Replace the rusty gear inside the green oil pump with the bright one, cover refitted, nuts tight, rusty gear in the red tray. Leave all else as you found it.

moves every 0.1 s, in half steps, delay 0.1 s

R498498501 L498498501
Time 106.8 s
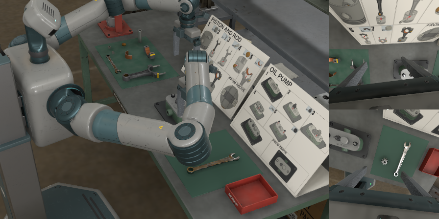C538 R530750555500600500555500416128e520696472 L529749663500600500555500416128e450694693

B497503500
B488511500
R494496500 L494496500 B477521500
B467530500
B461537500
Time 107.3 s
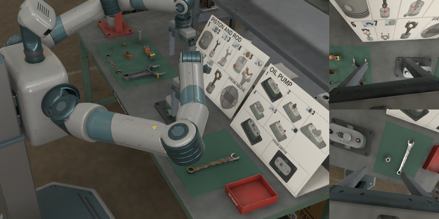C538 R522751556499600500555501416128e514696473 L521750664499600500555501416128e444694694

B457540500
B458540499
B461536500
B469529500
B478520500
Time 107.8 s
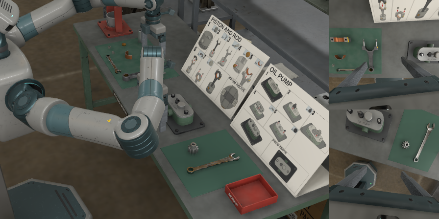C538 R490750562500600500555500416128e481696478 L489749669500600500555500416128e411694700

B490510500
hold
hold
hold
hold
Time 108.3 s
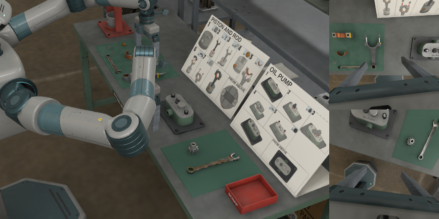C538 R488751562499600500555500416128e478696479 L487750670499600500555500416128e408694700

hold
hold
hold
hold
hold
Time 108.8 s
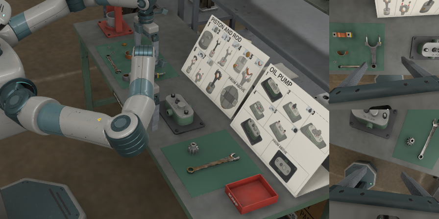C538 R487750562500600500555500416128e478696479 L486749670500600500555500416128e407694701

hold
R501498504500516500460 L487498511
R510498511500536500460 L477498525
R522500520500570500460 L458498549
R530500529500598500460e514484533 L440498571
R536502535498620499460e515478535 L425498588
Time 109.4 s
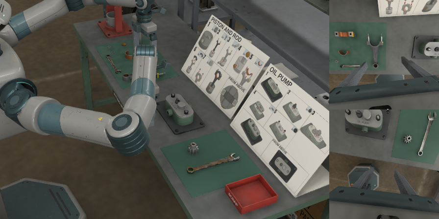C538 R489750564499600500538500407077e478696481 L483749674500600500555500416128e404695704

R540500537498632499477e516476540 L417498596
R542500538501636498500e516478541 L414498599
R544502537501638498500e516480541 L416498600
R544502537501638498500e515480543 L419498596
R544502538501638498500e515480545 L424498590
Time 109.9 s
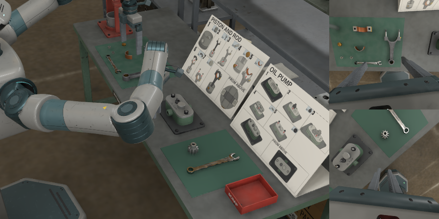C538 R498751572499600500446499416026e482691488 L466749694500600500555500416128e387696721

R542502538501636498500e514478547 L438500570
R542502538501636498500e514478549 L456498548
R542500538501638498500e514480549 L475498524
R544502537501638498500e513480551
R544502537501638498500e511478553
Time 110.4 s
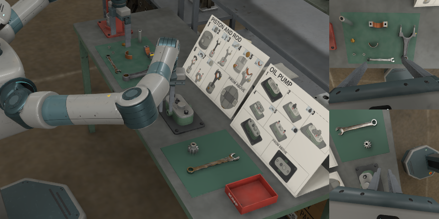C538 R509752581499600500401499514026e485685500 L455749708500600500555500416128e373697730

R544502537501638498500e510478554
R542500538501638498500e510480556
R542500538501638498500e509480558
R542502538501636498500e509480560
R542504536501636498500e509482560
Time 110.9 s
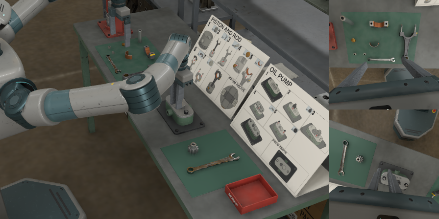C538 R518753588499600500453500588026e486681509 L454749708500600500555500416128e373697730

R542506536501634498500e507484560
R539508533501626498500
R530508529501600498500
R520504520501572498500
R510502511500540500500
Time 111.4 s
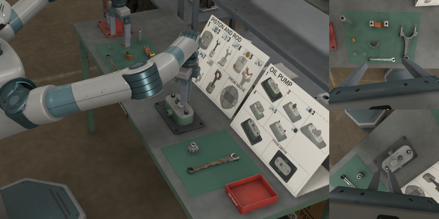C538 R527755596500600500545500589026e487678520 L454749708500600500555500416128e374697730

hold
L498498499
hold
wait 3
R496496499 L496496499
hold
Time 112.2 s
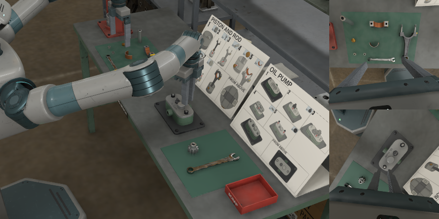C538 R528755597500600500560500580026e488678522 L454749708500600500555500416128e374697730

hold
R496496499
hold
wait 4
R498500499500520500500e507514506
R498500501500544500500
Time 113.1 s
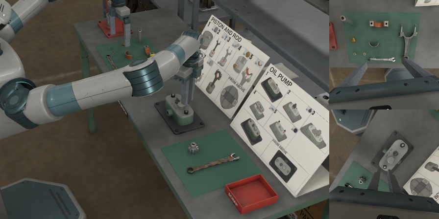C538 R528755597500600500561500579026e488678522 L454749708500600500555500416128e373697730

R498504501500574500500
R498504501501592498500
R497504503499604498500
R497504503500606500500
R497504503500594500500
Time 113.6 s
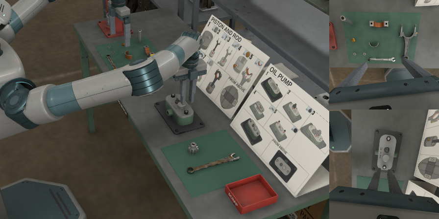C538 R528756598500600500597500525026e487676523 L454749708500600500555500416128e373697730

R498506501500576500500
R496522499500546500500
R498540499500522500500
R498554499
R499558498
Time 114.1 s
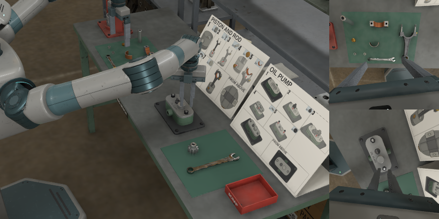C538 R528761598500600500599500490026e487676524 L454749708500600500555500416128e373697730

R498546499
R498534499
R498516499
R496506499500500500474
hold
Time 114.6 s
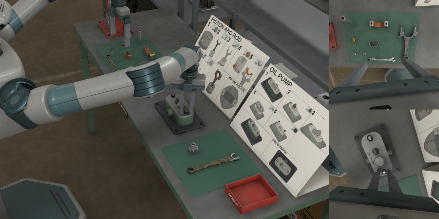C538 R528770598500600500599500490024e489681524 L454749708500600500555500416128e373697730

hold
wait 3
R496498499500454500500
R496498501500408500500e512536493
R496498499500372500500
R496498499500362500500
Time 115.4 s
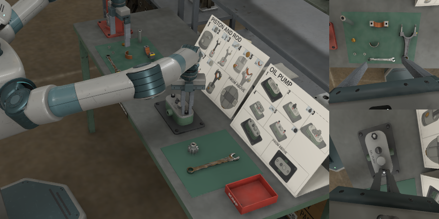C538 R528770598500600500599500512016e490682524 L454749708500600500555500416128e373697730

R496498499500360500500
R496498499500360500500
R496498499500360500500
R496498499500360500500
R496498499499360502500e507520504
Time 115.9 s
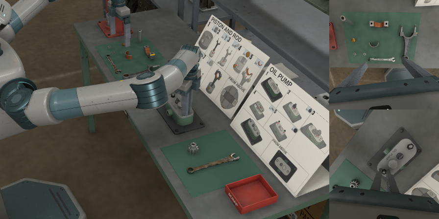C538 R528770598501600500541500591016e492689521 L454749708500600500555500416128e373697730

R496498499499360502500
R494498498499360502500
R494498498500360500500
R494498498498360499500e505516505
R494498498498360499500 L496498499
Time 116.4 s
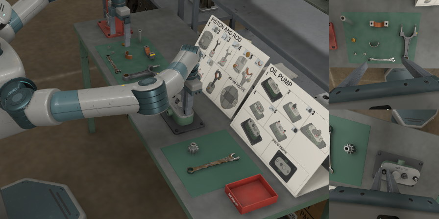C538 R528770598500600500442500581016e493693520 L454749708500600500555500416128e373697730

R496498499498360499500
R497498497498360501500
R497498497498360501500e504514507
R497498497498360501500
R497498497499360502500
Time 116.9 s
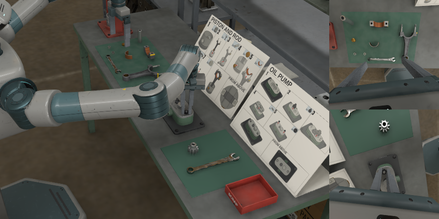C538 R528770598501600500402501481016e494697519 L454749708500600500555500416128e373697730

R497498497499360502500
R497498497498360499500e504514507
R497498497498362499500
R497498497498362499500
R497498497498362499500e504508509
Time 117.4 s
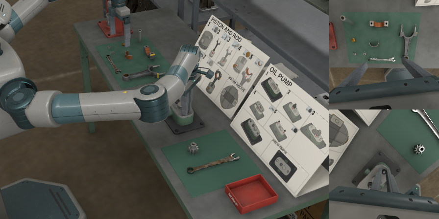C538 R528769598500600500458500409016e494699519 L454749708500600500555500416128e373697730

R498498499498360499500
R498498499498362499500
R498498499498368499500
R498498499498382499500
R498498499498420499500
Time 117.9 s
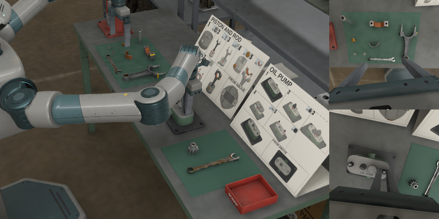C538 R528769598500600500564500423016e494702519 L454749708500600500555500416128e373697730

hold
R496498499500488500500
hold
hold
R496498499500500500510
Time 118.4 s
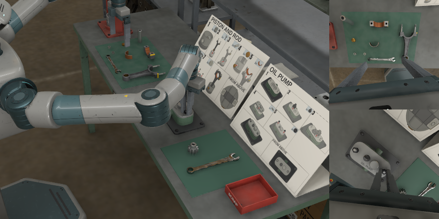C538 R528769598500600500582500442016e495703519 L454749708500600500555500416128e373697730

R498498499500500500508
hold
hold
R498498501500508500500
R496496501500546500500e500492508
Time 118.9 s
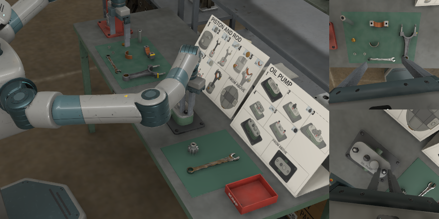C538 R528769598500600500582500442025e495703519 L454749708500600500555500416128e373697730

R496496499500590500500
R498496499500622500500
R498498499500636500500e500492508
R498498499500638500500
R498498499500640500500
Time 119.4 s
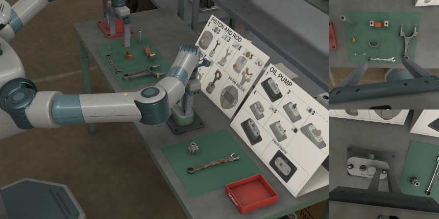C538 R528769598500600500532500405024e494701519 L454749708500600500555500416128e373697730

R498498499500638500500e498490506
R498498499501638498500
R498498499501638498500
R498498499501638498500e498488506
R498496499502640501500
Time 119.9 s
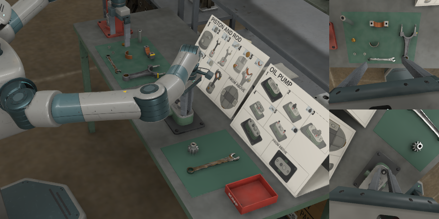C538 R528769598500600500434500425024e494698519 L454749708500600500555500416128e373697730

R498496499502640501500
R498498499500638500500e498488508
R498498499500638500500
R498498499501638498500
R498498499501638498500
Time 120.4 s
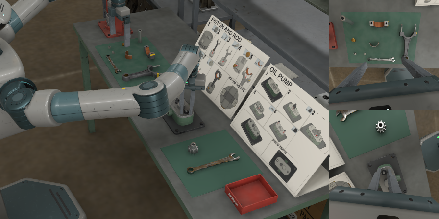C538 R528769598500600500402500519024e493695520 L454749708500600500555500416128e373697730

R496498499500638500500e497484510
R498498499500638500500
R498496501500640500500
R498498499500640500500
R498498499500638500500e497484512
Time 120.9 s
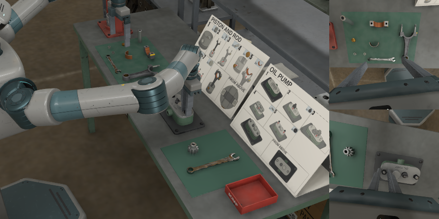C538 R528769598500600500467500594024e493692520 L454749708500600500555500416128e373697730

R498498499501638498500
R498496499501638498500
R496496499500636500500
R498496499500618500500
R498498499500594500500e496484514
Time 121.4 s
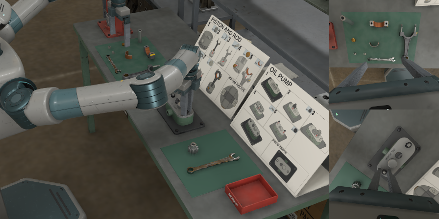C538 R528769598500600500564500576024e492688521 L454749708500600500555500416128e373697730

R498498499500558500500
R498498499500528500500
hold
R498498499500502500476
hold
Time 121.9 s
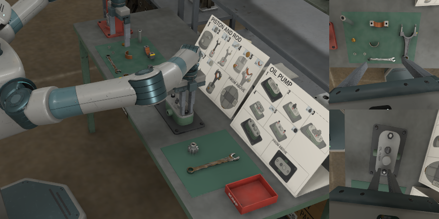C538 R528769598500600500591500542024e491686522 L454749708500600500555500416128e373697730

R496498499
hold
R496498499500492500500
R496498499500452500500
R496498499500408500500
R496498499500376500500
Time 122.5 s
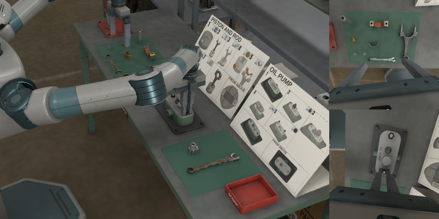C538 R528769598500600500588500548016e491686522 L454749708500600500555500416128e373697730

R496498499500364500500
R496498499498362499500e507522504
R496498499498360499500
R496498499498360499500
R496498499500360500500e505516503
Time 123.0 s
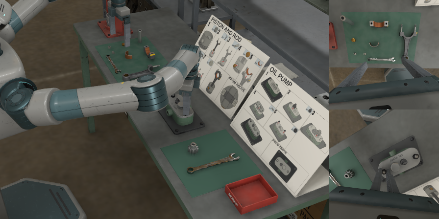C538 R528769598501600500510500600016e492691521 L454749708500600500555500416128e373697730

R496498499499360502500
R496498499499360502500
R496498499499360502500
R496498499500360500500e505514505
R496498499500360500500
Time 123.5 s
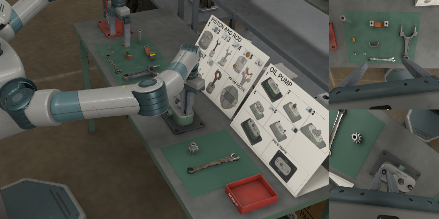C538 R528769598500600500419500558016e493694520 L454749708500600500555500416128e373697730

R496498499498362499500
R496498499498362499500
R496498499498362499500
R496498499499360502500e504514507
R496498499499360502500
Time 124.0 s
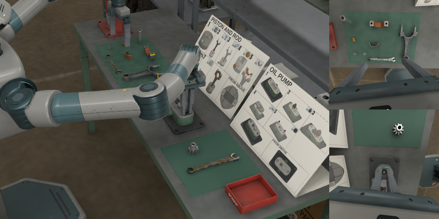C538 R528769598501600500414501450016e494698519 L454749708500600500555500416128e373697730

R496498499498362501500
R496498499498362499500
R496498499498362499500e503512505
R496498499500362500500
R496498499499362502500
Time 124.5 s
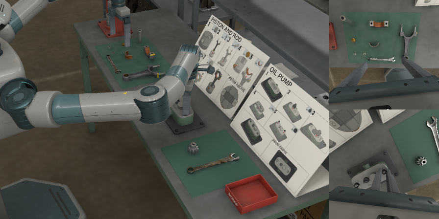C538 R528769598501600500500500400016e494700519 L454749708500600500555500416128e373697730

R496498499498362501500e502510507
R496498499498370499500
R496498499498386499500
R496498499500424500500
hold
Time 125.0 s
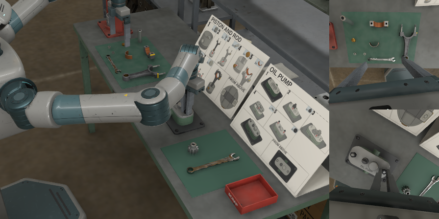C538 R528769598500600500577500437016e494702519 L454749708500600500555500416128e373697730

R496498499500488500500
hold
hold
R496498499500500500510
R496498499500502500508
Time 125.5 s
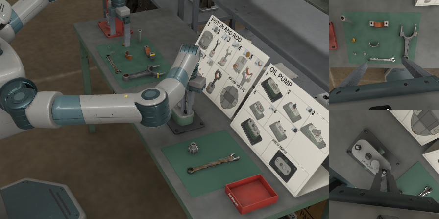C538 R528769598500600500587500451016e495703519 L454749708500600500555500416128e373697730

hold
hold
R498498499500508500500
R498498499500546500500
R498498499500590500500e500492508
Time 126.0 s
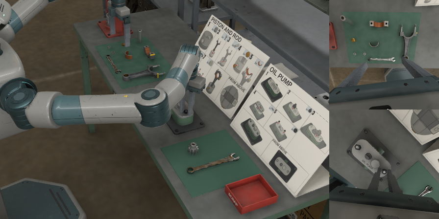C538 R528769598500600500586500449024e494703518 L454749708500600500555500416128e373697730

R498496501500622500500
R498496501500634500500
R498498499500638500500e500492508
R498498499500640500500
R498498499500640500500
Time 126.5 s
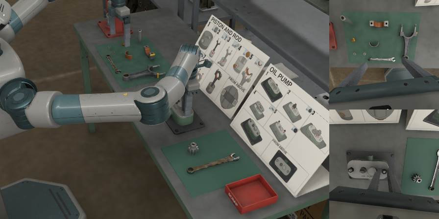C538 R528769598500600500521500402024e494701519 L454749708500600500555500416128e373697730

R498498499500638500500e499488510
R498498499500638500500
R498498499501638498500
R498496499501638498500
R498496499502638499500e498488506
